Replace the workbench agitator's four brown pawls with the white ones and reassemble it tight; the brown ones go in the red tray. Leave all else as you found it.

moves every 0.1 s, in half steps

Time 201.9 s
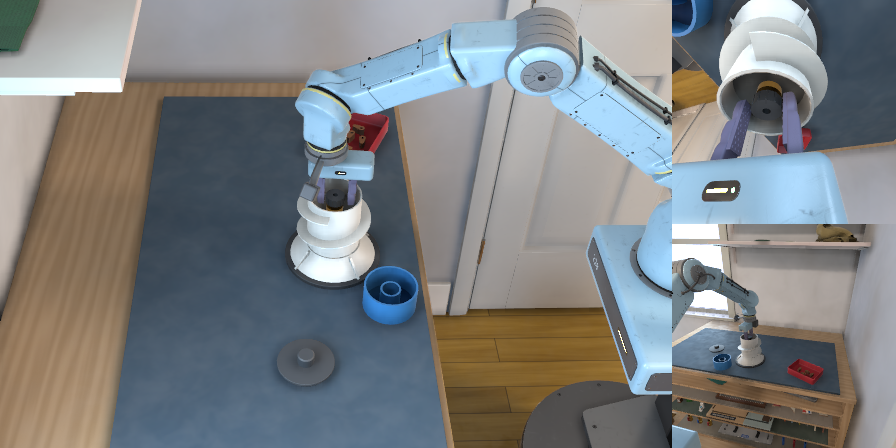C544 R505756529500600500400500494038e578672515

R504500482500380500500
R506500484500380500500
R513500486500380500500
R516500490500382500500
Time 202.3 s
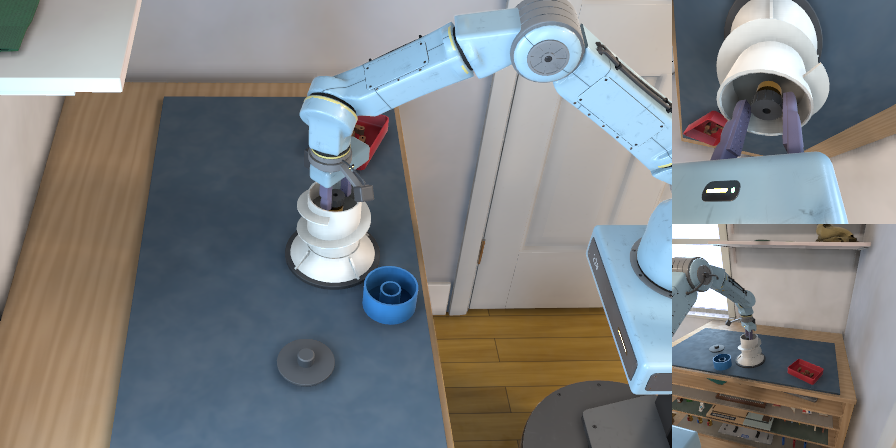C544 R507756525500600500443500418038e580670521

R516500491500380500500
R517500495500382500500
R518500499500380500500
R518500505500382500500e512494544
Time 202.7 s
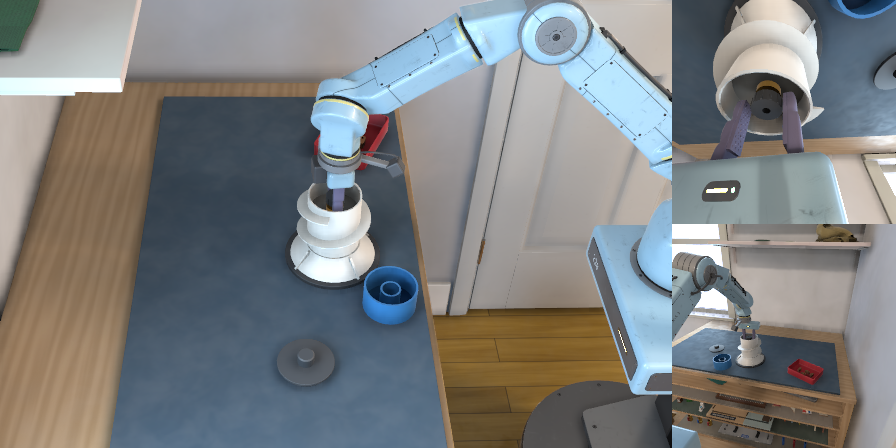C544 R511756525500600500528500404038e583668528

R517500508500386500500
R513500511500388500500
R511500511500392500500
R508500514500392500500
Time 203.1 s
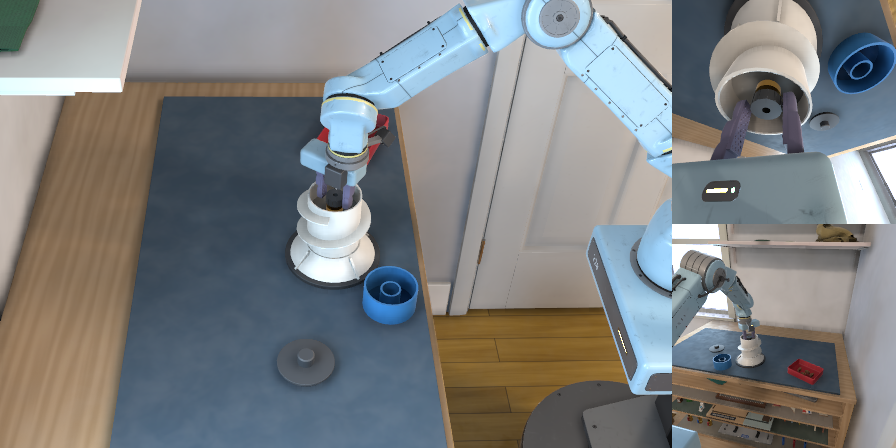C544 R513756527499600500590501456038e585667537

R507500517500392500500
R502502516500394500500
R498502517500396500500
R494500516500398500500
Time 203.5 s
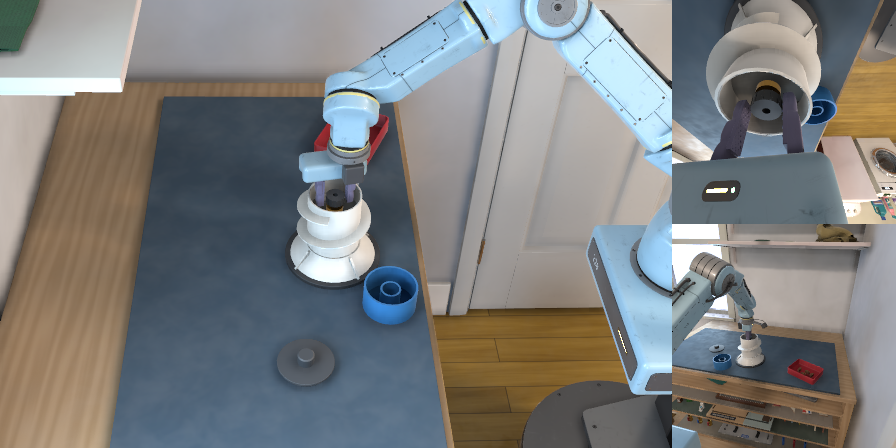C544 R514756531499600501594501533038e586669544

R492500515500398500500
R490500511499406498500e495528543
R489500505500420500500e492530539
R490500501500442500461
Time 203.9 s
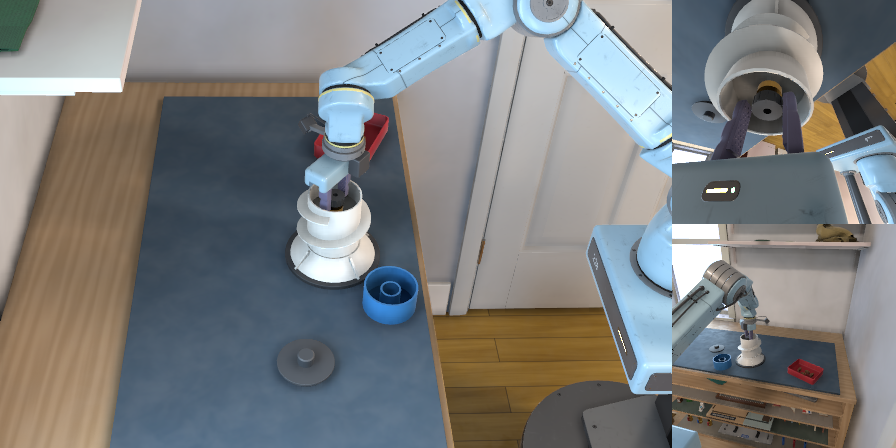C544 R512756533499600500555500584038e585674552

R495500495500470500500
hold
hold
hold
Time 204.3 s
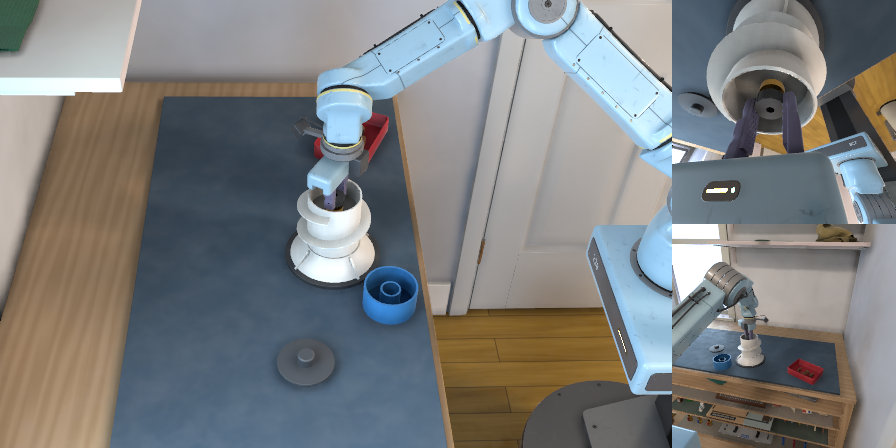C544 R511756532499600500548500588027e584675553

hold
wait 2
R502500499500524500500
R505500497500552500500
R507502494500576500500e504480470
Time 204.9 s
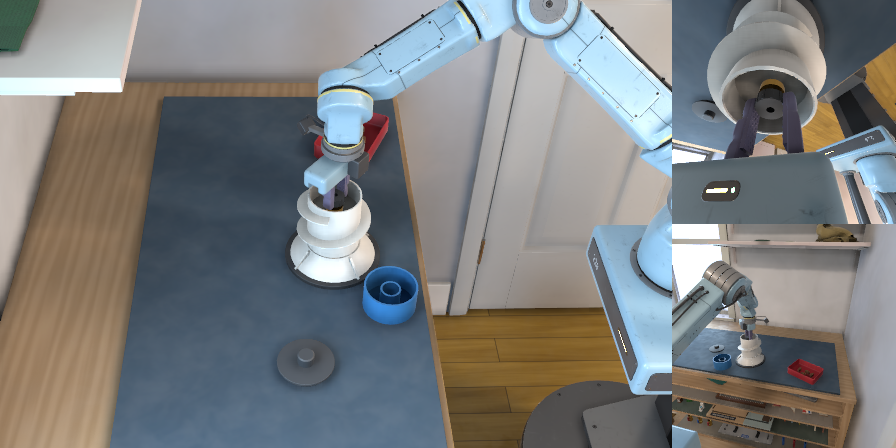C544 R512756532500600501564500577027e584674552

R506502492500594500500e502476462
R506502490500602500500
R503502489500604500500
R501500489500604500500
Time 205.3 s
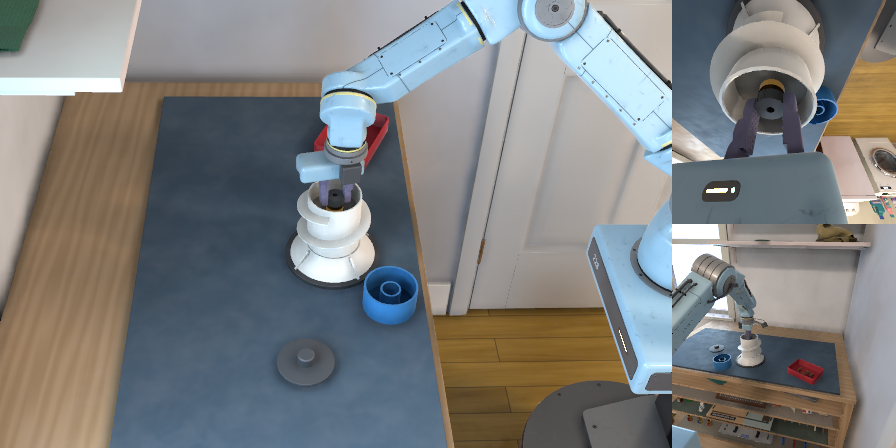C544 R513756530500600500599500515027e585670544

R499500488500604500500
R497500488500610500500
R493502489500612500500
R491502490500614500500
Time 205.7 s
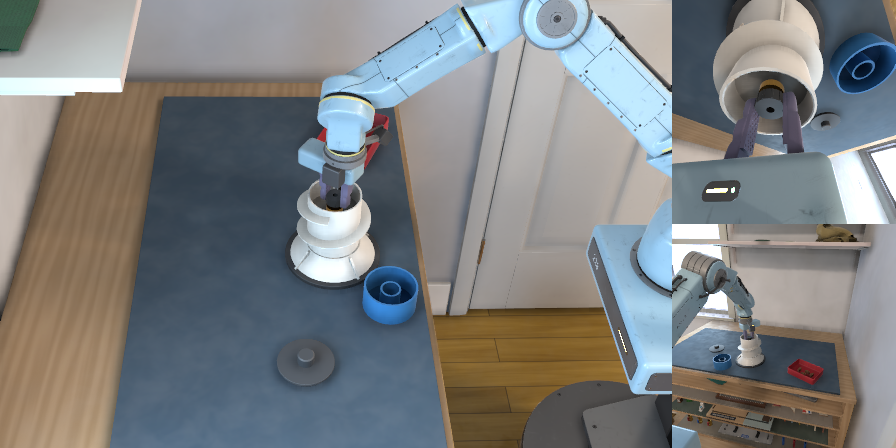C544 R512756527500600500579500439027e584668536

R490502492500612500500
R488500495500612500500
R487500497500614500500
R487502499500618500500
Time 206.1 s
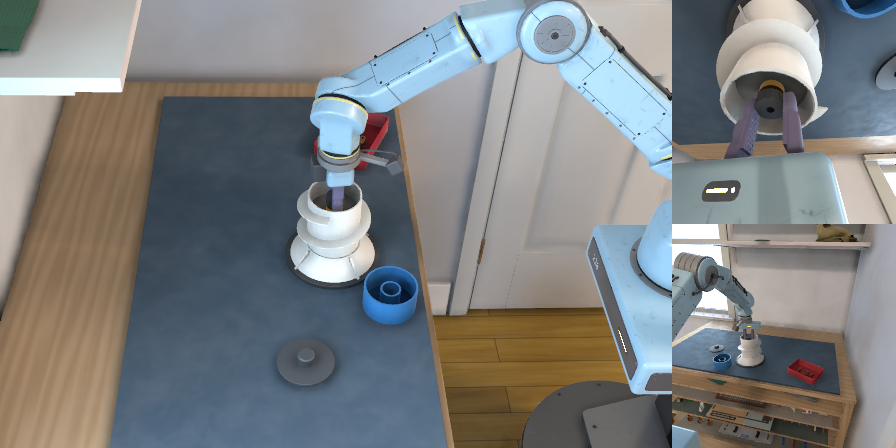C544 R510756526500600500507500400027e582668528

R486500504500620500500e490508472
R487500506500618500500e491510473
R490500509500618500500e492508471
R492500510500620500500e492508469
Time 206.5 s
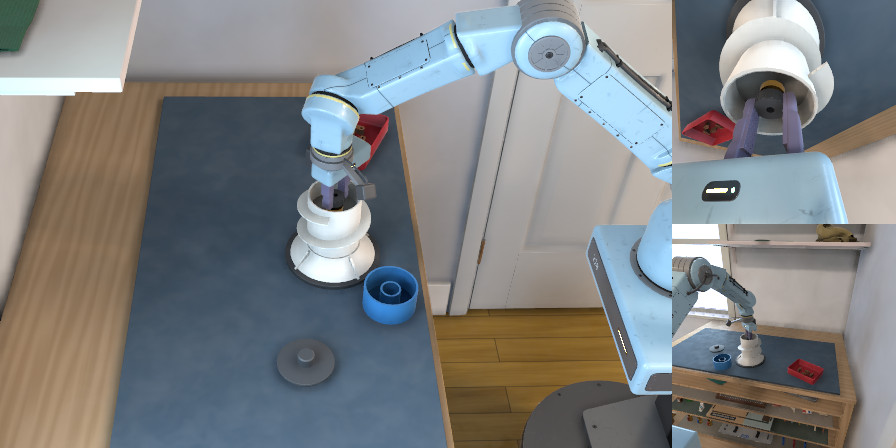C544 R507756527500600500427500432027e580670521

R495500512500618500500e492508471
R497500513500618500500e492508471
R500500515500618500500e494506471
R504500514500618500500e496506470
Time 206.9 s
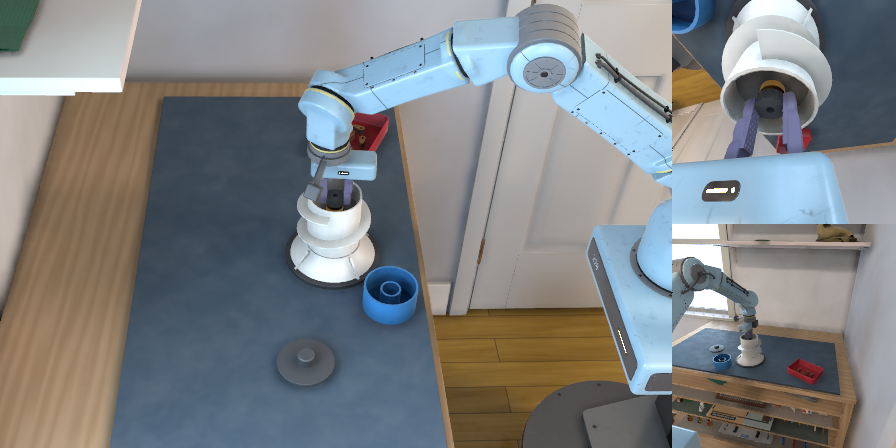C544 R506756530499600500401499515027e579671515

R506500513500618500500e498506469
R509500510500620500500e497504468
R511500509500618500500
R512500507500618500500
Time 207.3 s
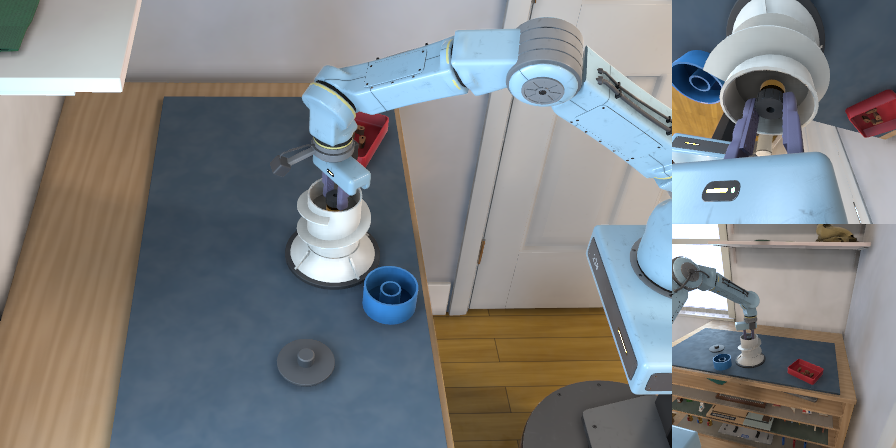C544 R508756532499600500448500585027e579672508

R514500505500620500500
R513500501500614500500
R510500499500594500500
R508500498500566500500
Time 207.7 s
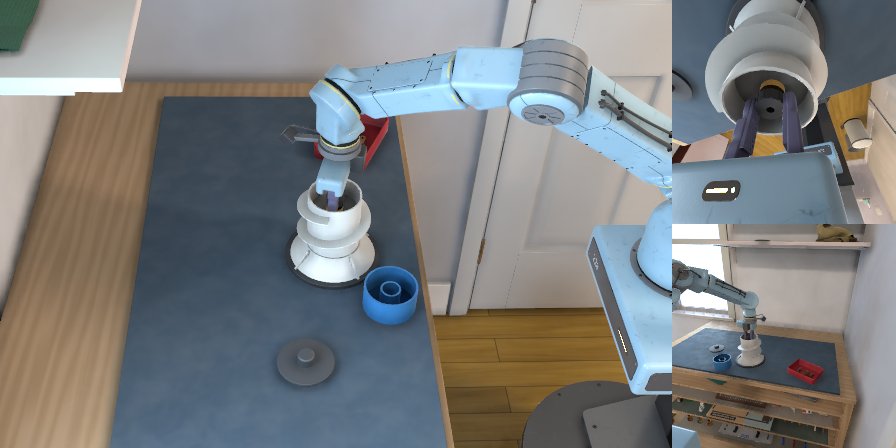C544 R510756532500600500527500596027e579674499

R504500499500536500500
hold
hold
R500500500500500500511
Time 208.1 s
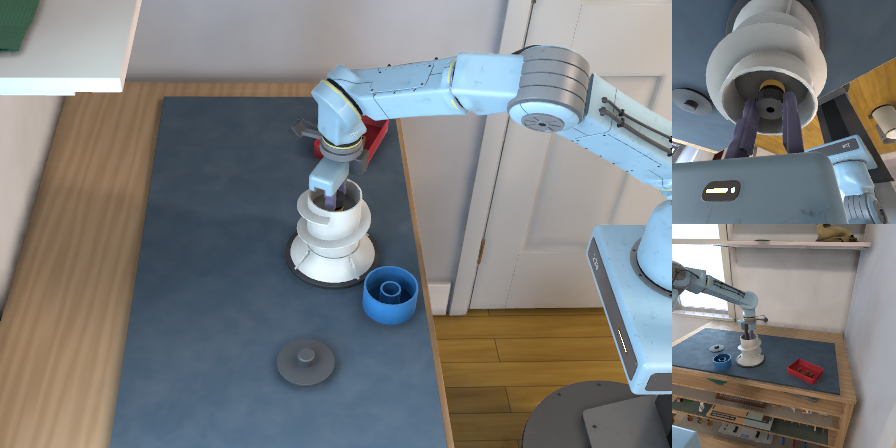C544 R511756532500600500542500591027e579675497

hold
hold
hold
R498500501500494500500
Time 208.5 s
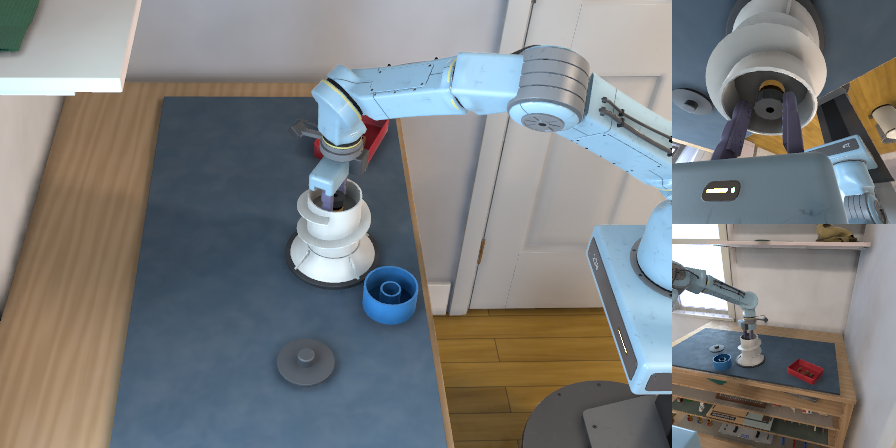C544 R511756532500600500542500591038e579675497

R497500505500474500500
R496500509500450500500
R490500509500418500500
R484500502500392500500
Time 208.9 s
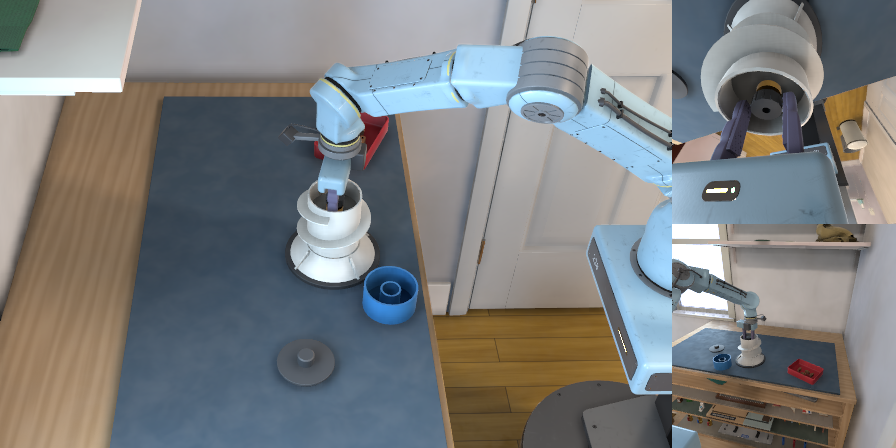C544 R510756533499600500507500600038e578674502

R481500497500380500500
R483500492500380500500
R484500488500382500500
R488500485499382498500
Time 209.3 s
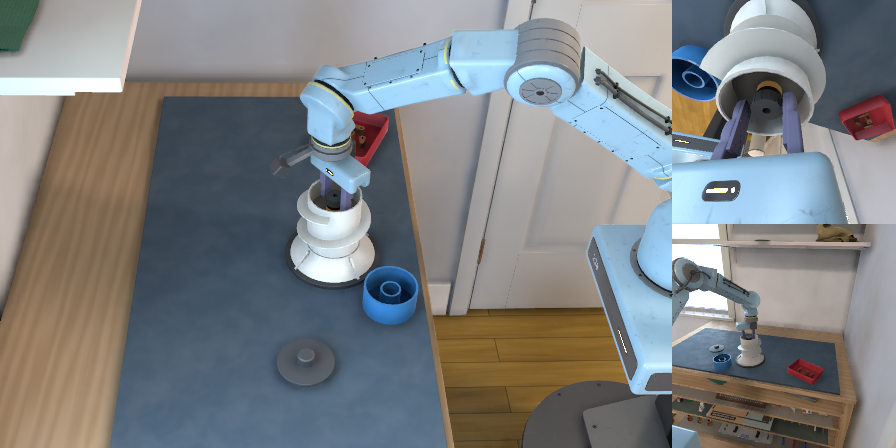C544 R506756532499600500426499568038e578673510

R491500484499380498500
R497500482500380500500
R501500481500380500500
R504500482500380500500
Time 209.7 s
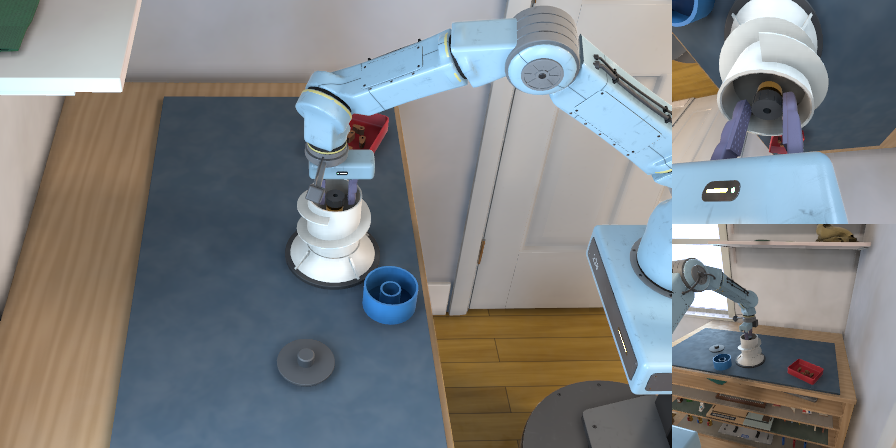C544 R505756528500600500401500485038e579672516

R506500484500380500500
R510500485500380500500
R515500488500382500500e512490536
R517500493500382500500
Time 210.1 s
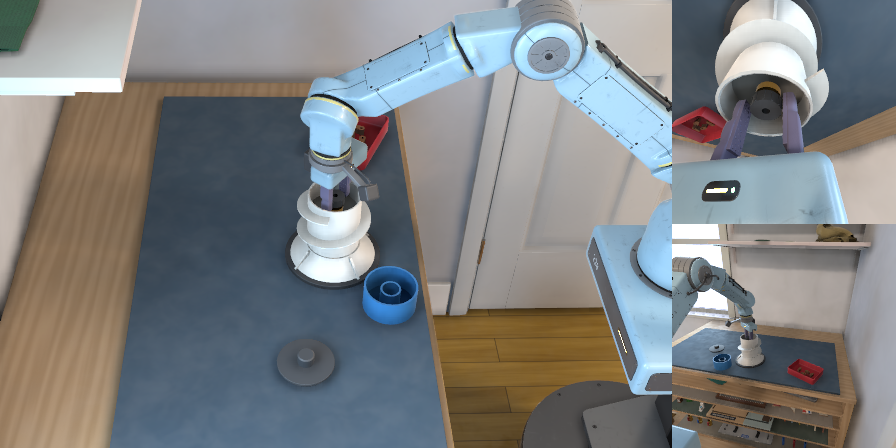C544 R507756525500600500450500413038e581669523

R518500497500380500500
R518500497500380500500
R519500503500382500500
R517500508500386500500
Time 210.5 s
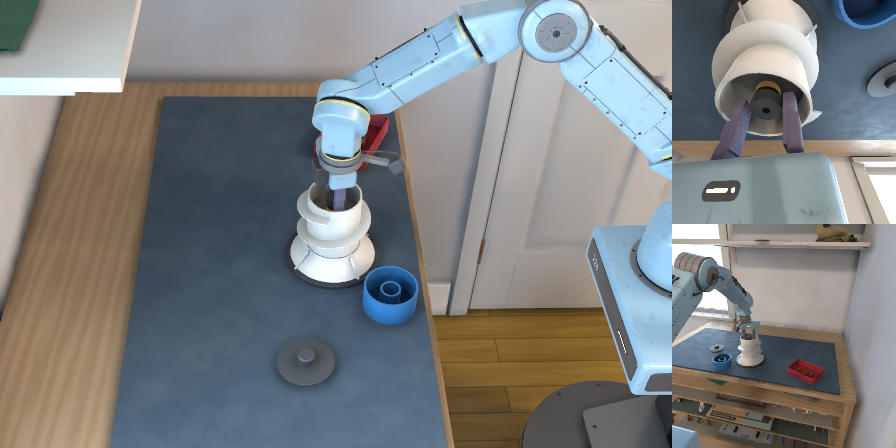C544 R511756525499600500536500407038e583668531

R513500511500388500500
R512502513500392500500
R509500516500390500500
R507500517500390500500
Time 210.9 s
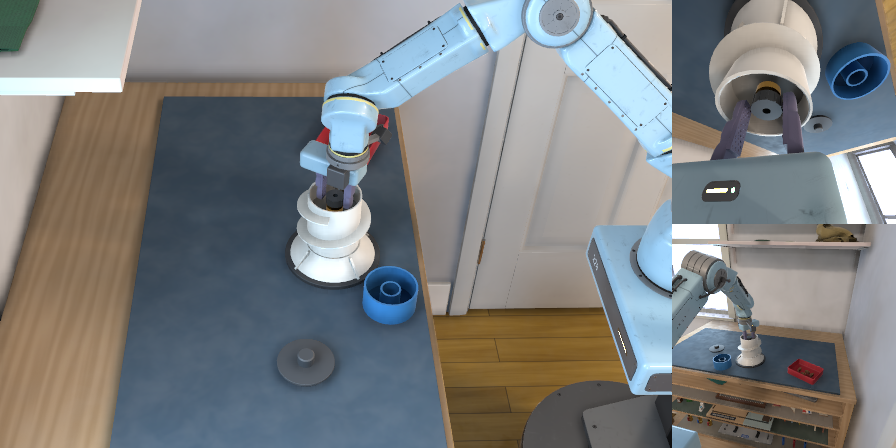C544 R514756528499600500593501464038e585668539

R502500516500394500500
R498500515500394500500
R496500516500396500500
R493502514500398500500
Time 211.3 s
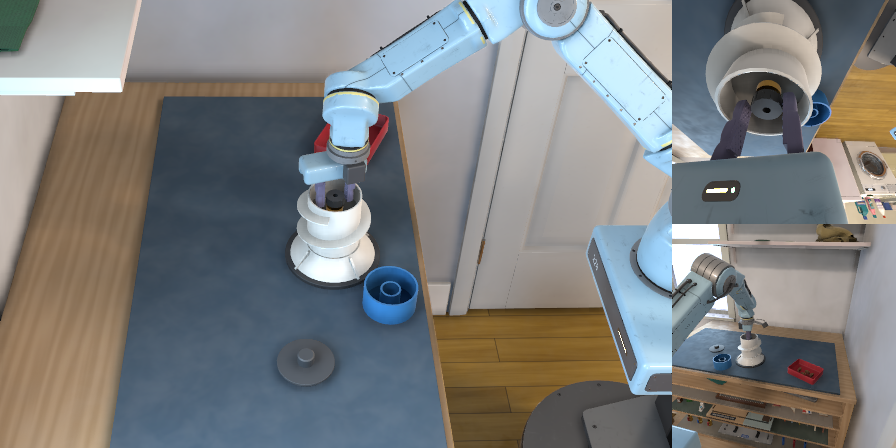C544 R514756531499600500591500541038e586670546

R491500513500402500500e494528545
R488500508500416500500e493530543
R488500501500432500461e492524523
R493500496500456500500
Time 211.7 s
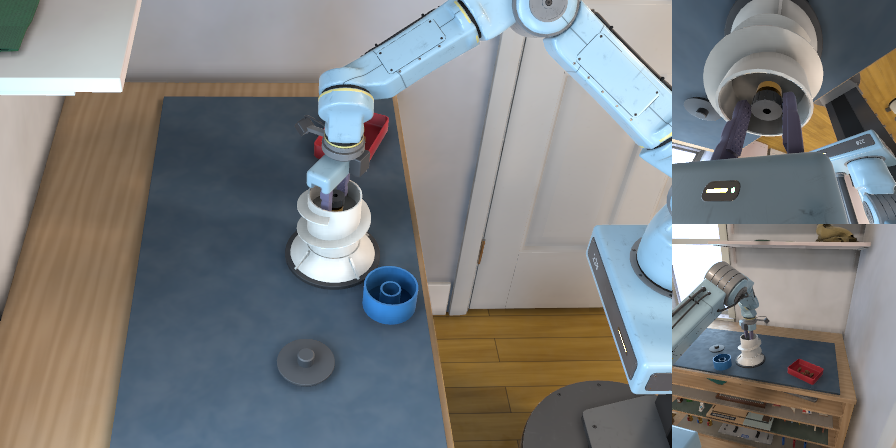C544 R511756533499600500548500588038e584675553

hold
R498500501
hold
hold
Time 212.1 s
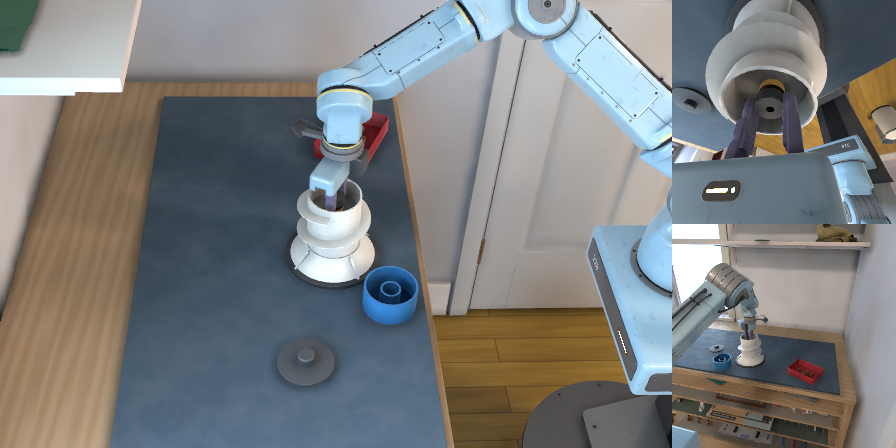C544 R511756532499600500542500591027e584676554

hold
hold
R502500499500526500500
R503500497500554500500
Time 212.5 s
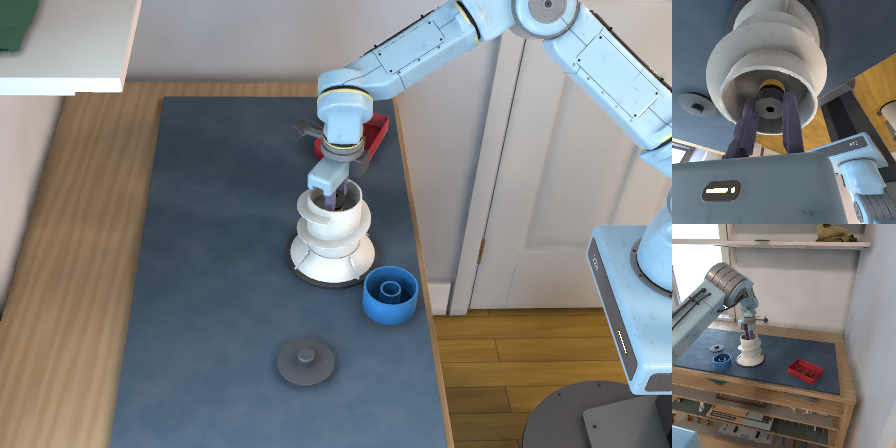C544 R511756532499600500553500585027e584675553

R507502494500578500500e502478468
R506500492500594500500e502474460
R506500490500604500500
R504500491500606500500
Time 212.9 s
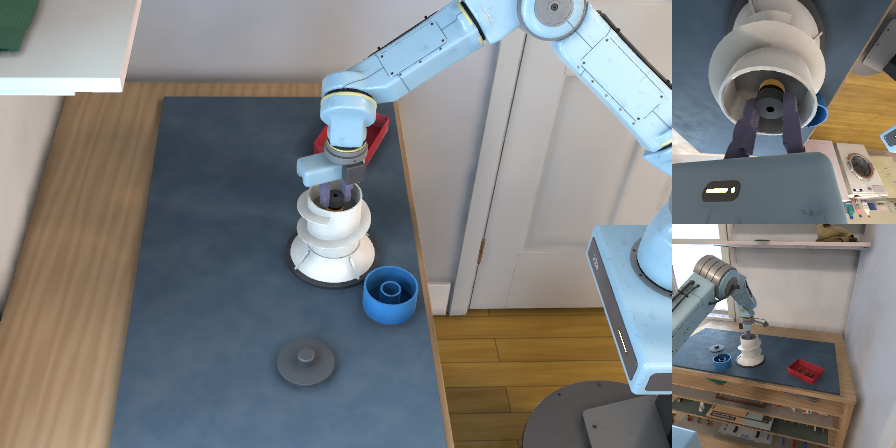C544 R513756530499600500595501530027e585671546

R501500489500604500500
R499500490500606500500
R497500488500610500500
R495500489500610500500
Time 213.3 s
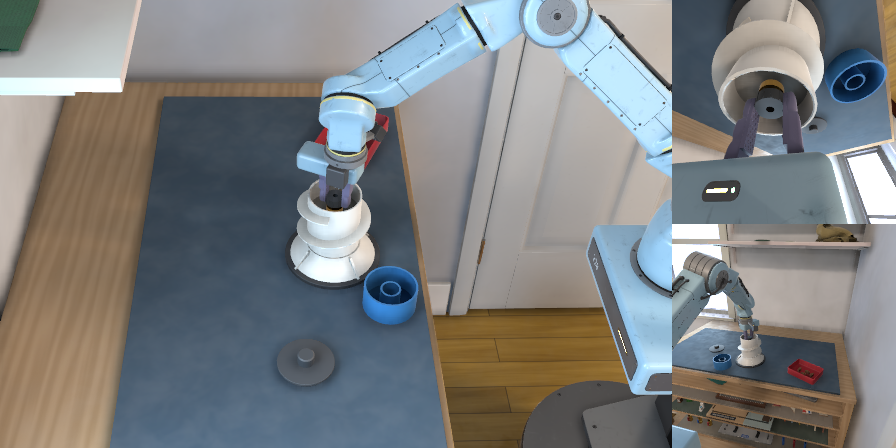C544 R512756527499600500588501453027e584668539

R494500491500610500500
R492500492500612500500
R490500494500614500500
R489500497500614500500
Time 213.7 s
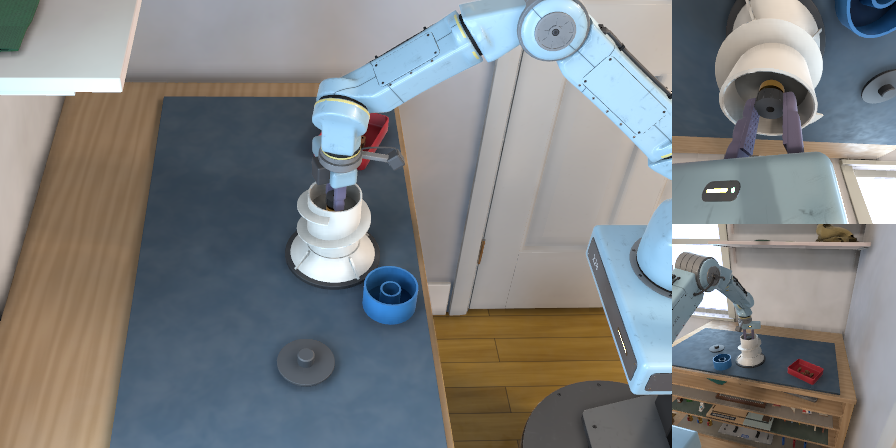C544 R510756526499600501524501403027e583668531

R487500499500614500500
R488500503500616500500e491508473
R489500505500618500500
R489500507500620500500
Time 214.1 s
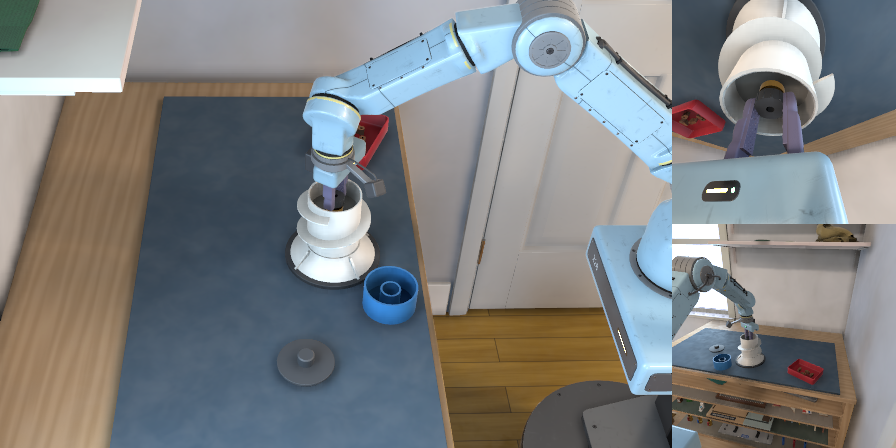C544 R507756526500600500441500419027e581669524

R492500508500620500500
R495500512500618500500
R497500513500618500500
R499500513500620500500
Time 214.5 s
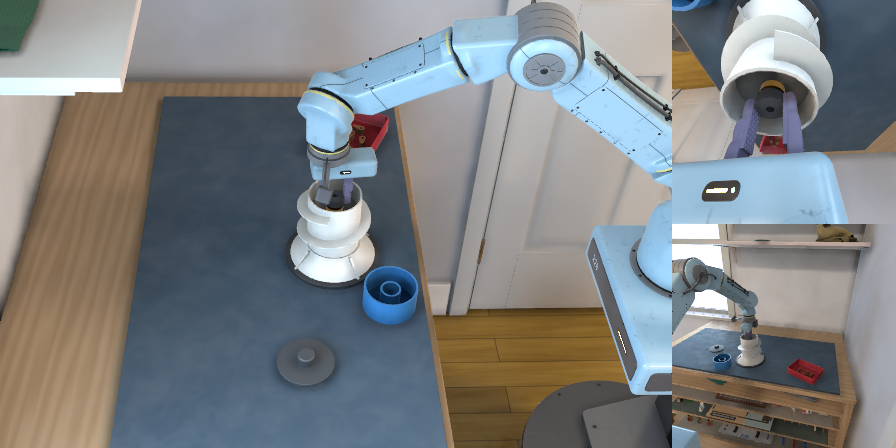C544 R506756529500600500400500496027e579671517

R501500512500618500500
R505500511500618500500
R507500511500620500500
R511500509500622500500
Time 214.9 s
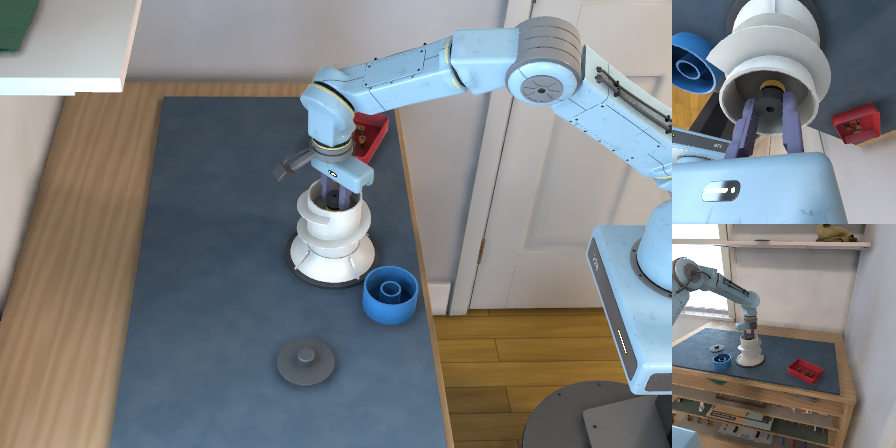C544 R507757532500600500434500575027e578672510

R512500507500620500500e501502466
R511500503500618500500e501504465
R513500501500618500500e500508461
R510500499502598499500
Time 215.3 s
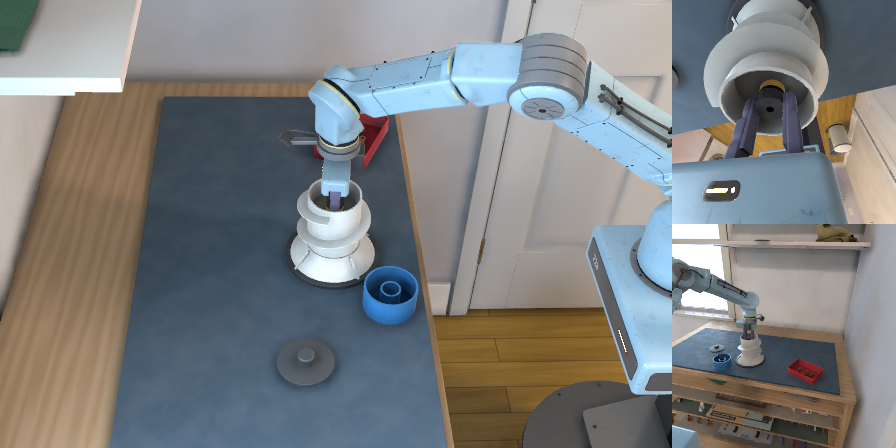C544 R510757532500600500515500599027e579673502

R508500498500576500500
R504500499500544500500
hold
hold
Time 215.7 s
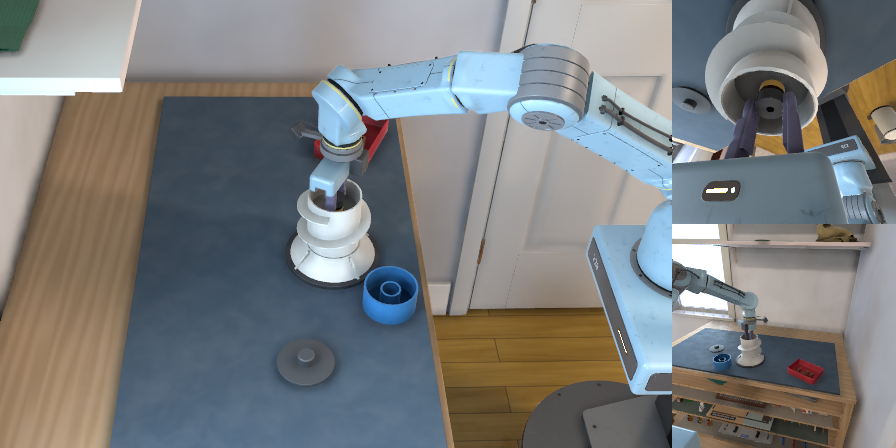C544 R511757532500600500541501591027e579675498

R498500501502500499511
hold
hold
hold
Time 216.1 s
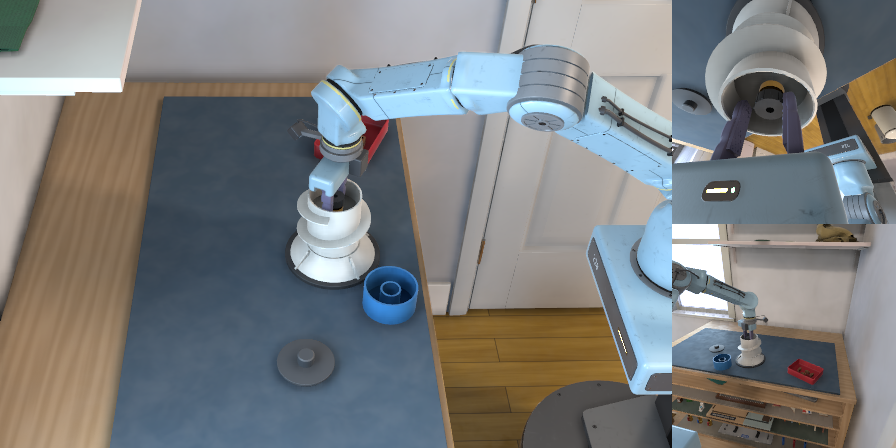C544 R511757532500600500542500591038e578675498

R500500500500496500500
R499500502500478500500
R496500507500454500500
R490500509500422500500
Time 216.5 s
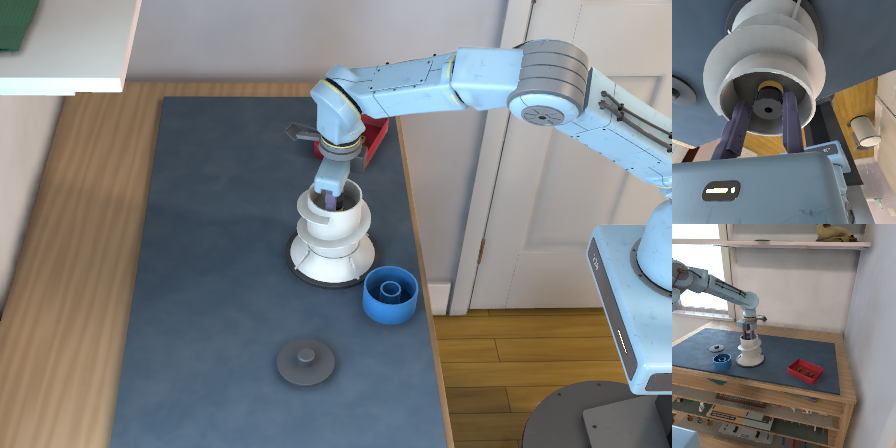C544 R510757533499600500519500598038e579674500

R485502504500396500500
R483500498500382500500
R484500494499380498500
R485500490499380498500
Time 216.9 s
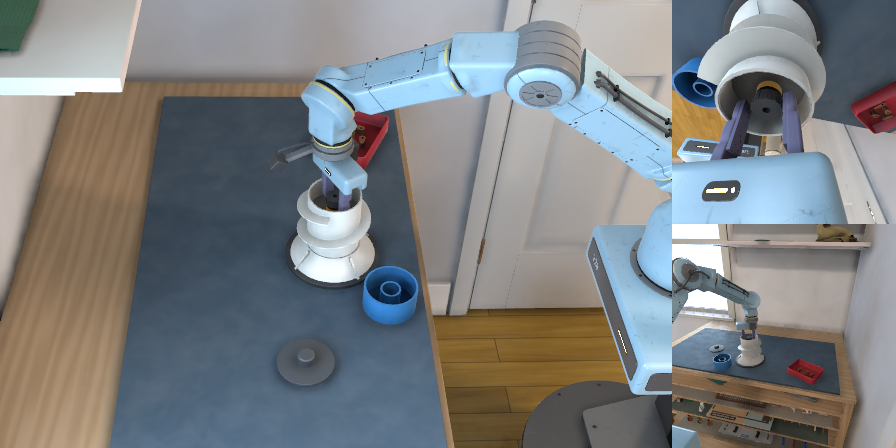C544 R507757533500600500437500578038e578673508

R486500485500380500500
R491500484500380500500
R495500483500382500500
R499500482500380500500
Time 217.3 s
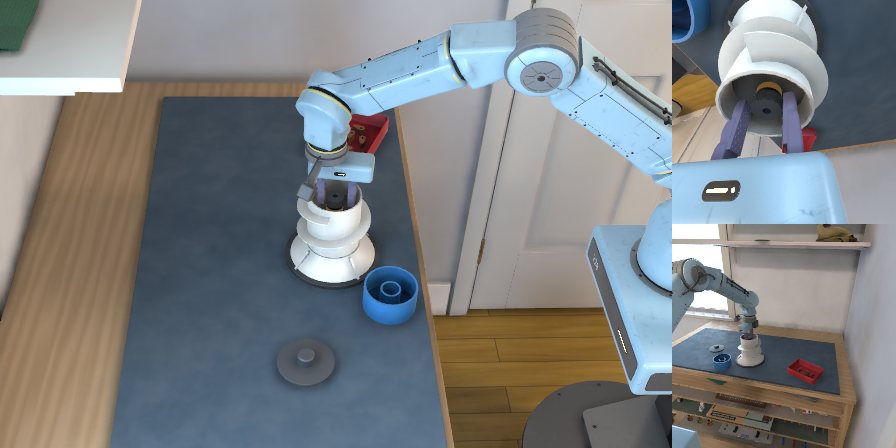C544 R505757529499600500400499499038e578672515

R503500481500380500500
R508500483499380498500
R510500485499380498500
R513500488500380500500e512488536
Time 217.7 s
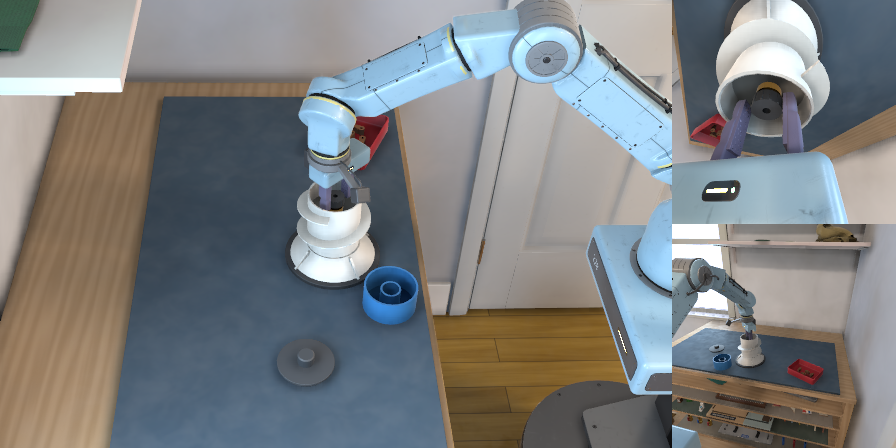C544 R507757525500600500438500421038e580670521

R516500491500380500500
R518500497500382500500
R518500497500380500500
R519500503500384500500
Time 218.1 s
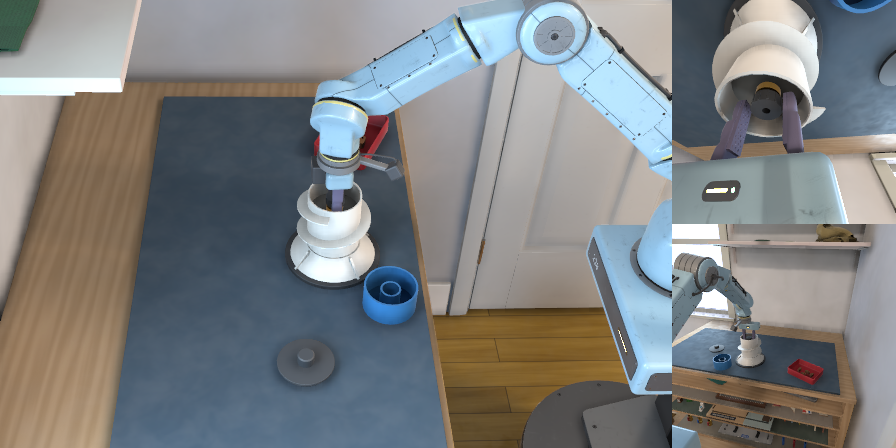C544 R511757525500600500523500403038e582668529

R517500508500386500500
R513500511500388500500
R511500511500388500500
R510500514500390500500
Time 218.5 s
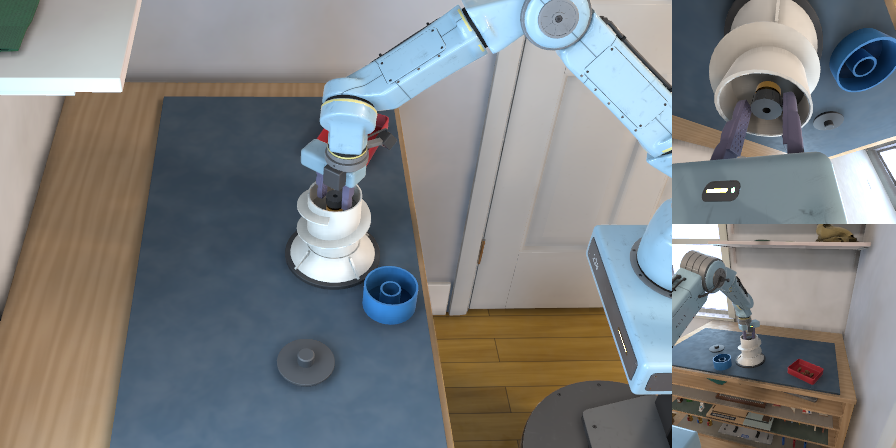C544 R513757527499600501588501452038e584667537

R507500517500392500500
R503502518500392500500
R498500517500394500500
R496500516500396500500
